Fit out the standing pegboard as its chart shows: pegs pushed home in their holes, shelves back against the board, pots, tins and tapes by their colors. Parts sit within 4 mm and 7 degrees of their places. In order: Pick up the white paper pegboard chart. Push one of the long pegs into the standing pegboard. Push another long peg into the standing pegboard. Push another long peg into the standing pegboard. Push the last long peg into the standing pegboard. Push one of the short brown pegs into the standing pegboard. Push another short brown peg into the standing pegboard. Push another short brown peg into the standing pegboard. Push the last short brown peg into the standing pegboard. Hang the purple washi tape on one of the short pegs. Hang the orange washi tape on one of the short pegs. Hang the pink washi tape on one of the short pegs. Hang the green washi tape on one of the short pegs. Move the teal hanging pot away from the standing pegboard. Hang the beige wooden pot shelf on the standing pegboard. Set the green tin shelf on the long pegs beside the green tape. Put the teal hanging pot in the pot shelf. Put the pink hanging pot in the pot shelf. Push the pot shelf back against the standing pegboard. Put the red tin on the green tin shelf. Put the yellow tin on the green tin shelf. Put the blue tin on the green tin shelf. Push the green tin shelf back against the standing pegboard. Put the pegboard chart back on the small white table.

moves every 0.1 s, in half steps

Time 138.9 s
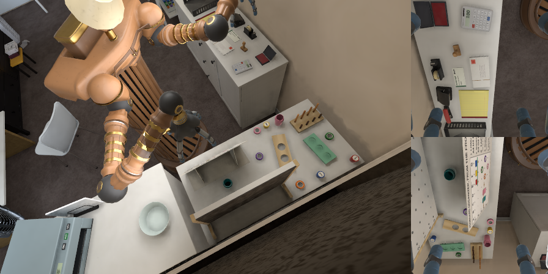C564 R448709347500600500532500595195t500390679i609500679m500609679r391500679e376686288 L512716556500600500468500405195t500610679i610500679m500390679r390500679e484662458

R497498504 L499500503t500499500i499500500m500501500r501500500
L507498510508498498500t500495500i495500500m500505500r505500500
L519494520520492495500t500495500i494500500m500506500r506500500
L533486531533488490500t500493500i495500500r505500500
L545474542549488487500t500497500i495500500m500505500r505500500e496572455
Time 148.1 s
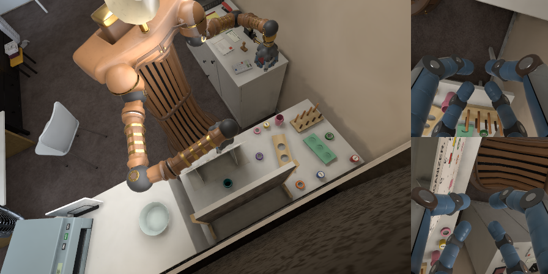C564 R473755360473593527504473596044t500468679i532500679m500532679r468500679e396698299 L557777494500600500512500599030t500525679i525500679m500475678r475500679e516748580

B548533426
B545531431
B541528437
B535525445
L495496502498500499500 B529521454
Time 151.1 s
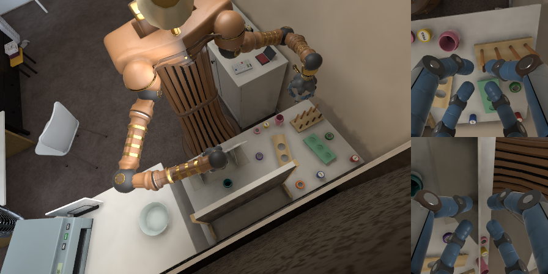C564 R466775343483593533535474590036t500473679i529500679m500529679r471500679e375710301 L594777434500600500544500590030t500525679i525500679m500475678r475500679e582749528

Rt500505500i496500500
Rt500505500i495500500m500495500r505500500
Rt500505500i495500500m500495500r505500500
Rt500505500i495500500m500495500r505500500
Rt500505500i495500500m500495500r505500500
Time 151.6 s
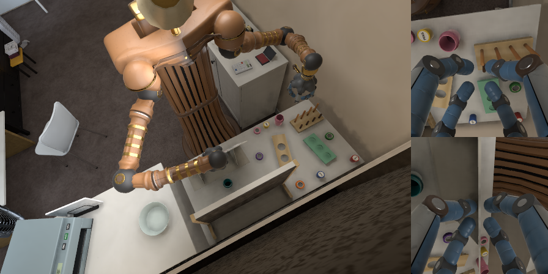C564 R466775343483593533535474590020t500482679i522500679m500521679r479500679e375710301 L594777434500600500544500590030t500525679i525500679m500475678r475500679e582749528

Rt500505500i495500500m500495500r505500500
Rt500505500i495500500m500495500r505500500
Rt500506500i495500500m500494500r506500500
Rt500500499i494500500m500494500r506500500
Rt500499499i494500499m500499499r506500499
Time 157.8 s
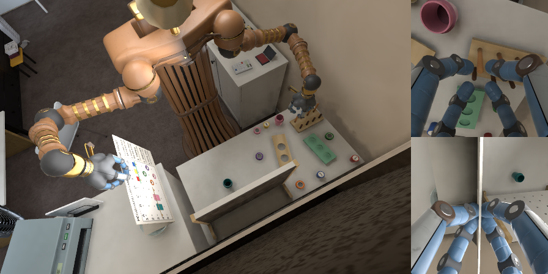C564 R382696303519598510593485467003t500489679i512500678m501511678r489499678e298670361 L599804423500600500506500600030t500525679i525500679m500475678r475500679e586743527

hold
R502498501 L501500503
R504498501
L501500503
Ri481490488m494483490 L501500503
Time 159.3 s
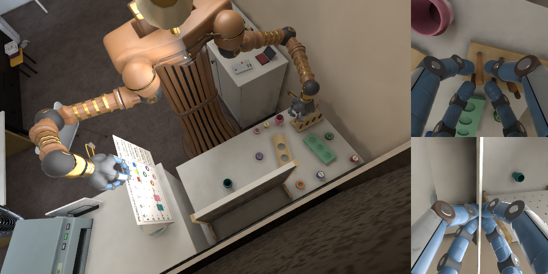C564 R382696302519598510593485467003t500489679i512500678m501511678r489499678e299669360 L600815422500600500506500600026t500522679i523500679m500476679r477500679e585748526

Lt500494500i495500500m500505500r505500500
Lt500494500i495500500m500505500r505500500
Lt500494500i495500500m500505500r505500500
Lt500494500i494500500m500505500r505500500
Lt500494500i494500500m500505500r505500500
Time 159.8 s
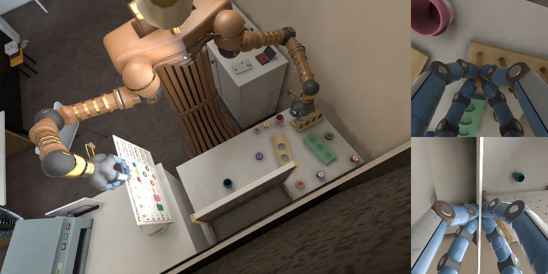C564 R382696302519598510593485467003t500489679i512500678m501511678r489499678e299669360 L600815422500600500506500600010t500513679i516500679m500483679r484500679e585748526

Li494500500m500503500r505500500
Lt500498499i498500499m500502499r501500499
Rt501517489i481489488m493483490r522504485 Lt500495497i493500496m500507496r506500497
Lt500494496i492500495m500509495r507500496
Lr507500496
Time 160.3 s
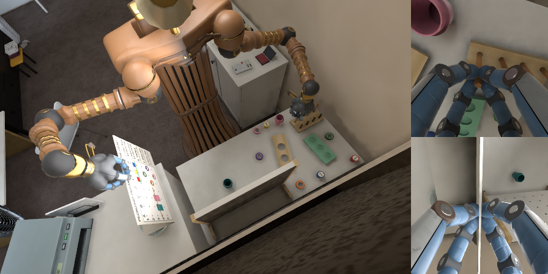C564 R382696302519598510593485467003t500489679i512500678m501511678r489499678e299669360 L600815422500600500506500600007t500511680i513500680m500484679r486500679e585748526

Li493500496m500507496
hold
hold
hold
hold
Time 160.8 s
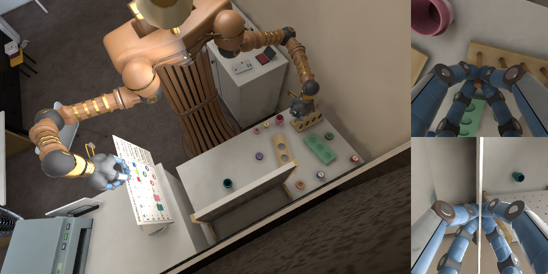C564 R382696302519598510593485467003t500489679i512500678m501511678r489499678e299669360 L600815422500600500506500600007t500511679i513500679m500484679r486500679e585748526

hold
hold
L499496502
L499482502
L499466502
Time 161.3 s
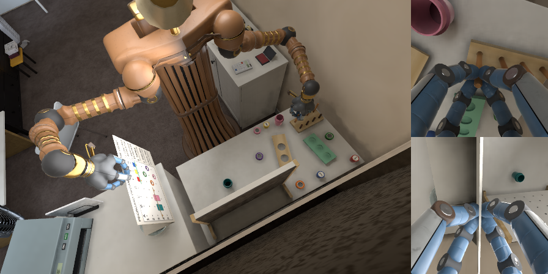C564 R382696302519598510593485467003t500489679i512500678m501511678r489499678e299669360 L600813422500600500506500600007t500511679i513500679m500484679r486500679e585747526

L497456501
L496456494
L484466470496504498500
L471478443494506500500
L458488423487508499500e521514448
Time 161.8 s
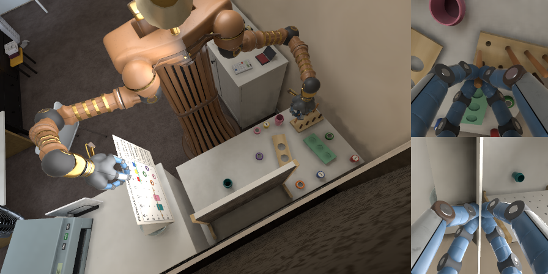C564 R382696302519598510593485467003t500489679i512500678m501511678r489499678e299669360 L596804416500600497508503600007t500511679i513500679m500484679r486500679e589745521

L448498414483512500500e516522450
L441504416481512499500e508530447
L439508417481512499500
L436508418481512499500
Rt501517489m492484490 L433510421481510499500
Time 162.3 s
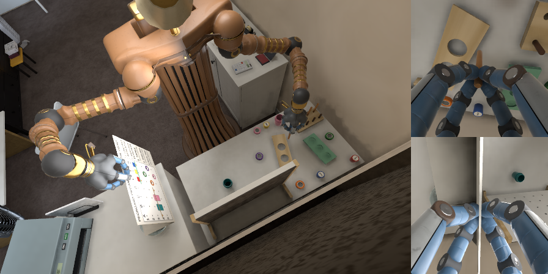C564 R382696302519598510593485467003t500489679i512500678m501511678r489499678e299669360 L580805391500598482519518597007t500511679i513500679m500484679r486500679e591753506

L432512423480510496500
L431512425480510496500
L426510427478510495500
L425510429479508494500e488538450
L424510432479508494500e486536449
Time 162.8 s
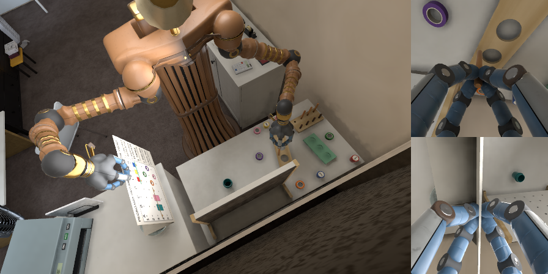C564 R382696302519598510593485467003t500489679i512500678m501511678r489499678e299669360 L561808369502594465529533590007t500511679i513500679m500484679r486500679e589763492

L421508434479508494500e482540449
L418506437477508493500e477542450
L415504438476508490500
L414502441476506490500
L413500443476506490500
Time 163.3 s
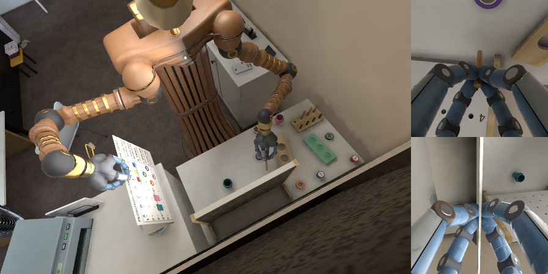C564 R382696302519598510593485467003t500489679i512500678m501511678r489499678e299670360 L538809351505585447538547580007t500511679i513500679m500484679r486500679e583774477

L411496447477504488500
L410490451475504488500t500496498m501508496r506499497
L409486452473504487500
L408482456472502484500
L407474458473500482500
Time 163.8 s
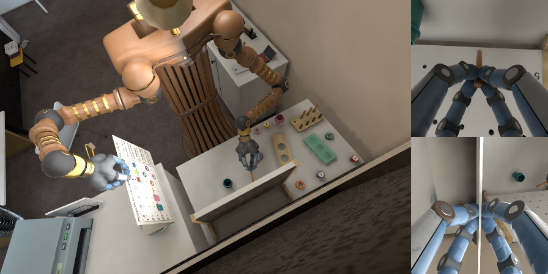C564 R382696302519598510593485467003t500489679i512500678m501511678r489499678e299669360 L514806336512570429547558566007t500511679i513500679m500484679r486500679e571786461

L407468463471498482500
L410460466471498482500
L411452468469496481500
L417442471468494478500
L422436475468494478500
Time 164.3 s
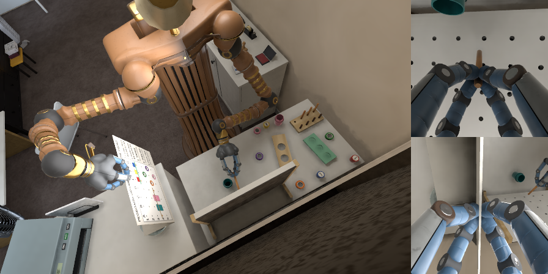C564 R382696302519598510593485467003t500489679i512500678m501511678r489499678e299669360 L490794325525546415557565551007t500511679i513500679m500484679r486500679e552795442

L431428479468492478500
L439422480467490476500e414524457
L450418480465488475500e419518461
L460418482463486474500
L476436484469488476500i493499496m499508496
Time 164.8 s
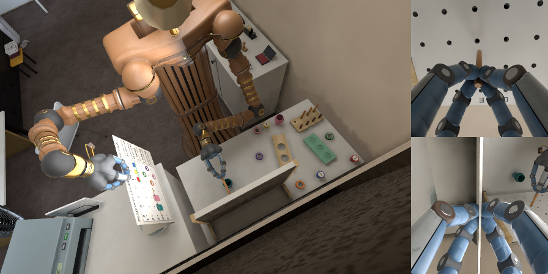C564 R382696302519598510593485467003t500489679i512500678m501511678r489499678e299669360 L474772318540513409566564538007t500511679i513500679m501484679r486500679e532799428

L493462486477492482500
Rt501517489m491484490r522505485 L503480493485496490500
hold
hold
hold
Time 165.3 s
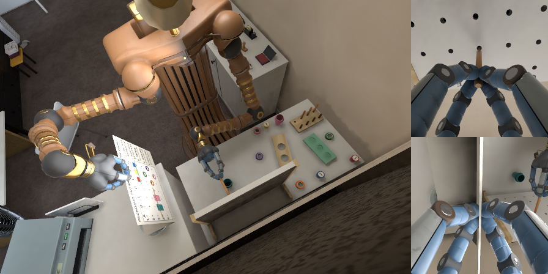C564 R382696302519598510593485467003t500489679i512500678m501511679r489499678e299669360 L473766316544499410570563534007t500511679i513500679m500484679r486500679e531798424

hold
hold
hold
L502500505
L502498505
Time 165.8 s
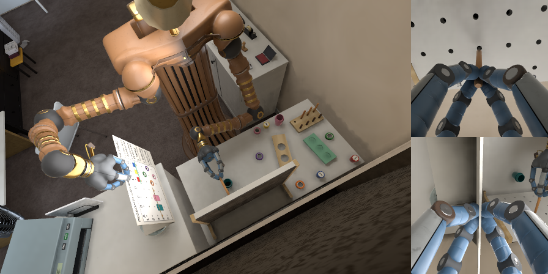C564 R382696302519598510593485467003t500489678i512500678m501511679r489499678e299669360 L473766316544499410570563534007t500511679i513500679m500484679r486500679e531798424

L503498503
hold
hold
L501500503
L504500500498500499500
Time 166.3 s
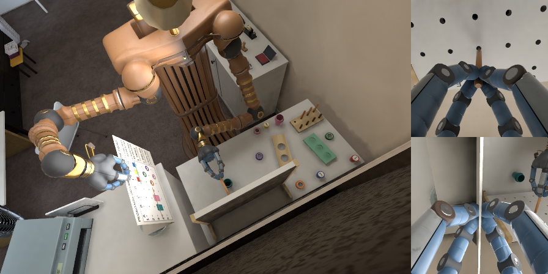C564 R382696302519598510593485467003t500489678i512500678m501511679r489499678e299669360 L474766316544499410570563534007t500511679i513500679m500484679r486500679e531798424

L506502496496500498500
L507504494496502498500
L507502494496502498500
L507502494
L507502494498502499500
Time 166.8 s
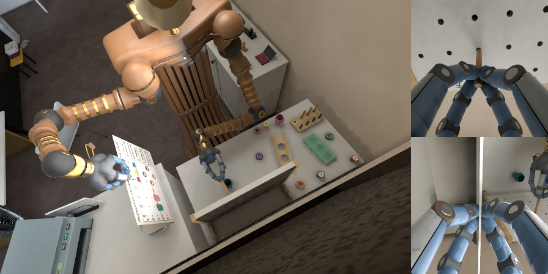C564 R382696302519598510593485467003t500489678i512500678m501511679r489499678e299669360 L475768314543496410571563532007t500511679i513500679m500484679r486500679e533797425

L507500494
L507498492
L505498493
L505498493
L507498494
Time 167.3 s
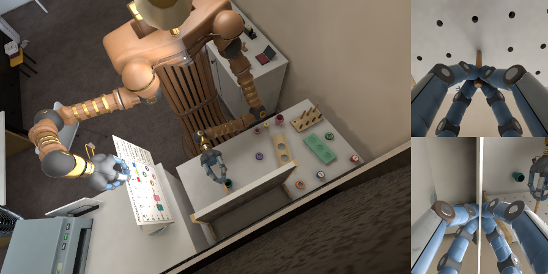C564 R382696302519598510593485467003t500489678i512500678m501511679r489499678e299669360 L476768311543496410572562531007t500511679i513500679m500484679r486500679e534796424

L507498494
L505498493
L505498493
L505498493
L507498492
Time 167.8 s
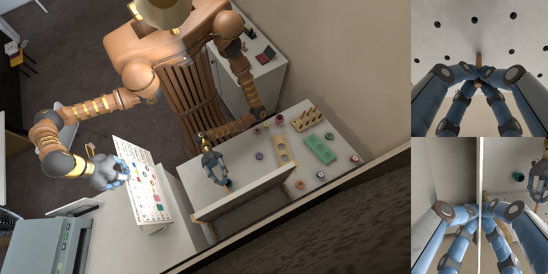C564 R382696302519598510593485467003t500489678i512500678m501511679r489499678e299669360 L478768308543496410572563531007t500511679i513500679m500484679r486500679e535796423

L507498492
L507498494
L503498497
L501498503i494499497m499508496
hold
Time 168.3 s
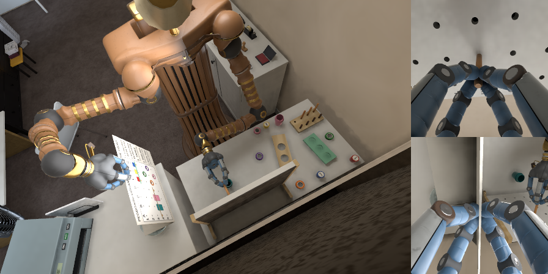C564 R382696302519598510593485467003t500489678i512500678m501511679r489499678e299669360 L478768307543496410572563531007t500511679i513500679m500484679r486500679e535795423

hold
hold
hold
hold
Lt500497499i496499498m499506497r504500498
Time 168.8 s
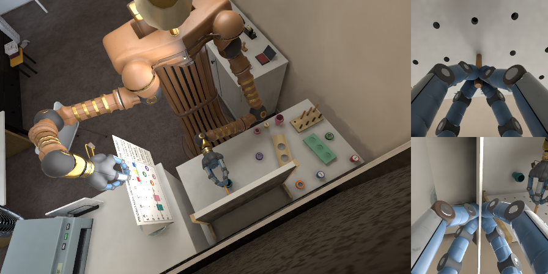C564 R382696302519598510593485467003t500489678i512500678m501511679r489499678e299669360 L478768307543496410572562531007t500511679i513500679m500484679r486500679e535796423

Lt500499500i499500500m500501500r501500500
Lt500501500i501500500m500499500r499500500
Lt500502500i502500500m500498500r499500500
Lt500502499i502500499m500498499r498500499
Lt500503500i503500500m500498500r497500500
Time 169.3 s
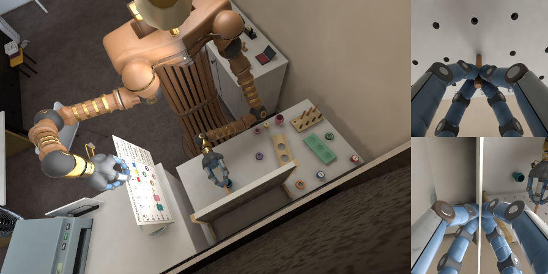C564 R382696302519598510593485467003t500489678i512500678m501511679r489499678e299669360 L478768307543496410572562531012t500513679i515500679m500482679r484500679e535795423

L500498504t500508500i506500500m500494500r493500500
Lt500510500i508500500m500492500r491500500
Lm500495500r494500500
Lm500499500r497500500
hold
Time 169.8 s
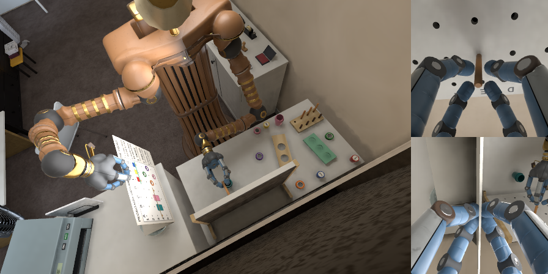C564 R382696302519598510593485467003t500489678i512500678m501511679r489499678e299669360 L478768307543496410572562531028t500524679i523500679m500475679r476500679e535796423

hold
L499498508
L490498524
L484498539500498500500
L480500548501498503500
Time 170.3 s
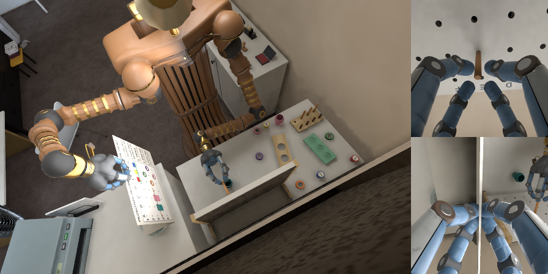C564 R382696302519598510593485467003t500489678i512500678m501511679r489499678e299669360 L476768312543496410571563531028t500524679i523500679m500476679r476500679e534797425

L491504548502496505500
L528514537508490512500
L560524528513486516500e504512534
L583532525515486517500e520508541
L594536523515488517500e529508546
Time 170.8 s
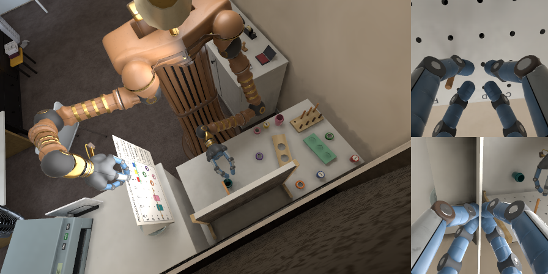C564 R382696302519598510593485467003t500489678i512500678m501511679r489499678e299669360 L489775321550511414560567544028t500524679i524500679m500476679r476500679e535800434

L596534524513488516500e532504548
L594532523513488516500e536500545
L594532523516488515500
L595534526516490515500
L595532526516490515500
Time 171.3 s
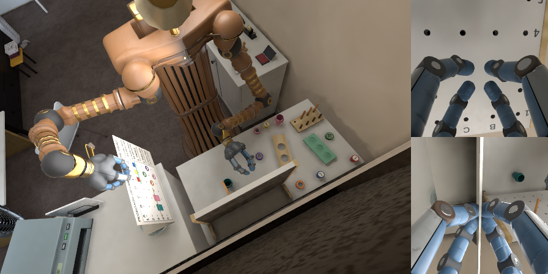C564 R382696302519598510593485467003t500489678i512500678m501511679r489499678e299669360 L515785327555529422546568557028t500524679i524500679m500476679r476500679e546800448

L596530528516490515500
L596530530516492515500
L595530532515492517500
L595528536517492518500
L594526540517492516500
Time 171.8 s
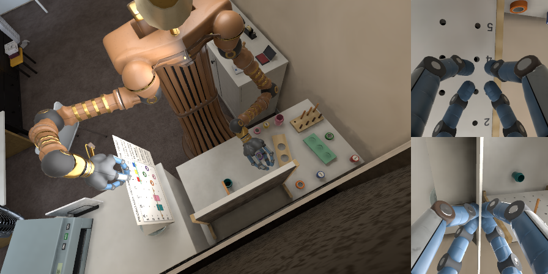C564 R382696302519598510593485467003t500489678i512500678m501511679r489499678e299669360 L539793334555546430533565569028t500524679i524500679m500476679r476500679e557796463

L593524542517492516500
L592522546519494516500i501500500m500499500
L590520549519494516500e532476548
L589520553519494516500
L586518559519496516500
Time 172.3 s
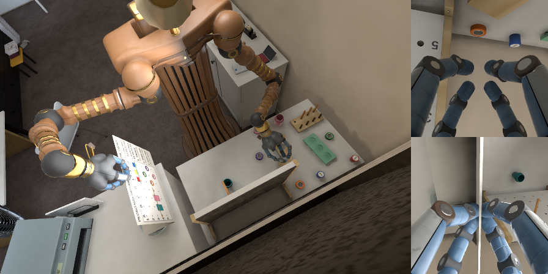C564 R382696302519598510593485467003t500489678i512500678m501511679r489499678e299669360 L566801349550566444519555581029t500524679i524500679m500475679r476500679e566790478

L584514564518496518500
L580512569520496519500
L577510572521498517500
Rt501518489m490484490 L572508577519498516500
L568504582521498517500
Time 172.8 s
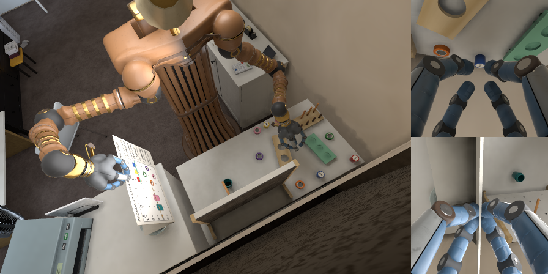C564 R382696302519598510593485467003t500489679i512500678m500512679r489499678e299670360 L586805368539582458509542590029t500524679i524500679m500475679r476500679e571783494

L562502586521500517500e524464548
L559500589521500517500e521462549
L554498591518500518500e517464550
L549496593518500518500
L545494598519502516500
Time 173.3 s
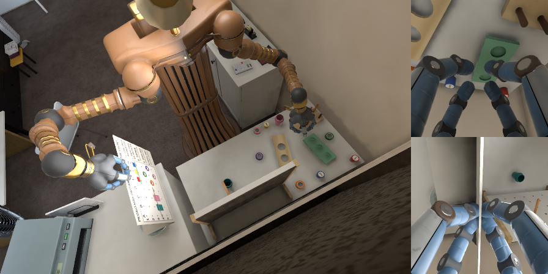C564 R382696302519598510593485467003t500489679i512500678m500512679r489499678e299670360 L600805393524593474504526596029t500524679i524500679m500475679r476500679e575774509

L540492598521502517500
L536492599521502517500
L533492600521504517500
L529494600521504517500
L523498593521504517500e511456537
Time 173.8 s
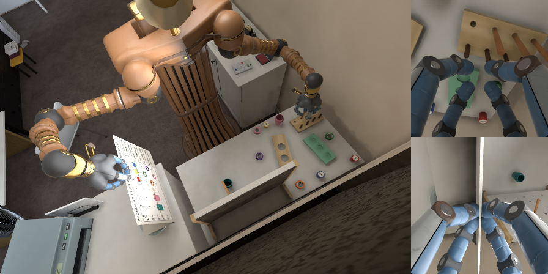C564 R382696302519598510593485467003t500489679i512500678m500512679r489499678e299670360 L609803421508599491505509600029t500524679i524500679m500475679r476500679e576765522

L515504569519504516500e524444527
L509508542516502513500e531444515
L503506519e522464505
Le509488499
hold
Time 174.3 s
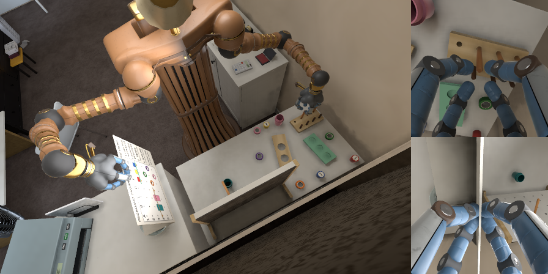C564 R383696302519598510593485467003t500489679i512500678m500512679r489499678e299670360 L610805429501600500506500600029t500524679i524500679m500475679r476500679e580755527

hold
hold
hold
hold
L498500504
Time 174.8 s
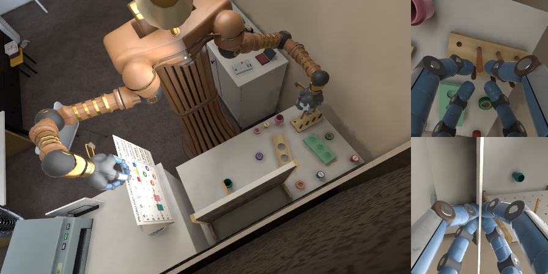C564 R382696302519598510593485467003t500489679i512500678m500512679r489499678e299670360 L610805429501600500506500600029t500524679i524500679m500475679r476500679e580755527

hold
hold
L503518499e508486501
L505538498499502502500e514472503
L504544500e515466506
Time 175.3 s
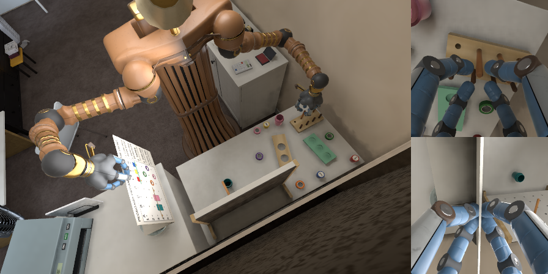C564 R382696302519598510593485467003t500489679i512500678m500512679r489499678e299670360 L611810428500600500507500600029t500524679i524500679m500475679r476500679e581752528

L500540500500500500500t500496500i497500500m500503500r503500500e510474506
L499524502t500494500i495500500m500505500r505500500e507484503
Lt500494500i495500500m500505500
Lt500494500i494500500m500506500r505500500
Lt500494500i494500500m500506500r505500500
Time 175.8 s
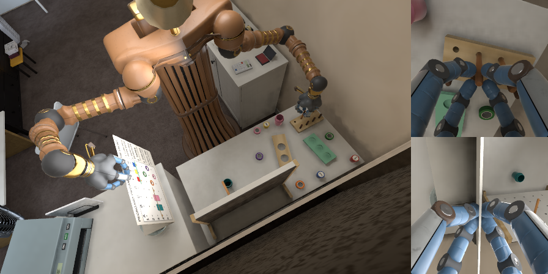C564 R382696302519598510593485467003t500489679i512500678m500512679r489499678e299670360 L611815428500600500507500600015t500516680i519500679m500481679r482500679e583748529

Lt500494500i494500500m500506500r505500500
Lt500494499i494500499m500506499r506500499
Lt500498499i494500499m500502499r506500499
Lt500497498i498500499m500503498r502500499
Lt500494497i494501497m500508496r505500497
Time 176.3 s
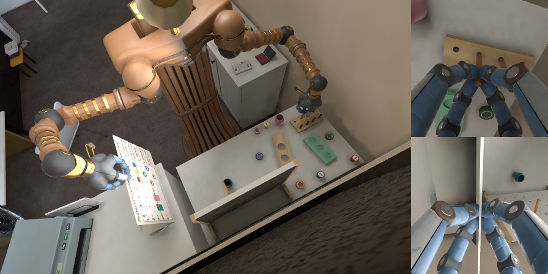C564 R382696302519598510593485467003t500489679i512500678m500512679r489499678e299670360 L611815428500600500507500600009t500512680i514499680m500484680r486500679e583748529

Li493501496m500509496r506500496
hold
Li493500496
hold
hold
